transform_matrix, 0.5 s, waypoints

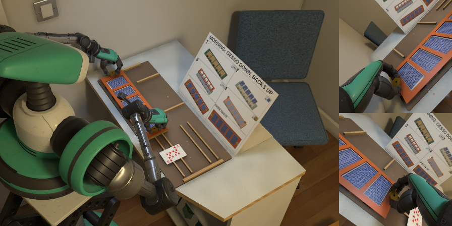R 440 -16 827, 0 1 -100, 99 -17 0, 20, tips 14 28 124, 24 63 125, 6 62 125, -10 42 56, -22 42 51. L 549 345 828, 0 -1 -100, -86 52 -1, 21, tips 15 -31 124, 23 -66 125, 5 -67 125, -10 -43 56, -22 -41 51. Base. Camera -325 -750 2099, 51 44 -74, 66 -75 1
right matrix: 0.171 0.985 -0.001 0.440 0.985 -0.171 0.007 -0.016 0.006 -0.002 -1.000 0.827; gripper: 0.020; thumb: 0.014 0.028 0.124; index: 0.024 0.063 0.125; middle: 0.006 0.062 0.125; ring: -0.010 0.042 0.056; little: -0.022 0.042 0.051
left matrix: -0.518 -0.856 0.000 0.549 -0.856 0.517 -0.014 0.345 0.012 -0.007 -1.000 0.828; gripper: 0.021; thumb: 0.015 -0.031 0.124; index: 0.023 -0.066 0.125; middle: 0.005 -0.067 0.125; ring: -0.010 -0.043 0.056; little: -0.022 -0.041 0.051
base: 0.000 0.000 0.000

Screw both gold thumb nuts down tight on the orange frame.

right matrix: 0.051 0.999 0.003 0.441 0.999 -0.051 0.005 -0.015 0.005 0.003 -1.000 0.827; gripper: 0.024; thumb: 0.014 0.025 0.124; index: 0.024 0.066 0.125; middle: 0.006 0.065 0.125
left matrix: -0.413 -0.911 -0.003 0.547 -0.911 0.413 -0.009 0.344 0.009 -0.001 -1.000 0.828; gripper: 0.025; thumb: 0.015 -0.028 0.124; index: 0.023 -0.068 0.125; middle: 0.006 -0.069 0.125; ring: -0.010 -0.044 0.056; little: -0.021 -0.041 0.051
